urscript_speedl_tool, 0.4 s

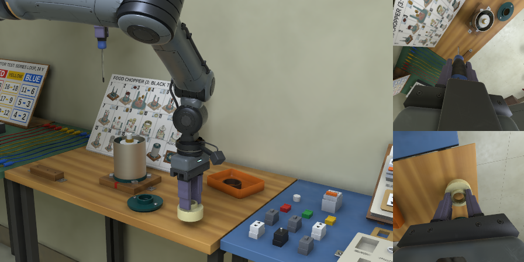R -8 451 992, 1 100 0, -57 0 -82, 33. L -285 80 1376, 0 100 0, -9 0 -100, 30. Base. Camera 514, 0 27 96, 100 -1 0

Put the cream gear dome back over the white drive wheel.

speedl(in_tool([-0.031, -0.012, -0.215, 0.00, 0.00, 0.00]), a=5) # right
rq_move(199) # right
speedl(in_tool([0.000, 0.000, 0.000, 0.00, 0.00, 0.00]), a=5) # left
rq_move(254) # left
set_base([0.000, 0.000, 0.000])
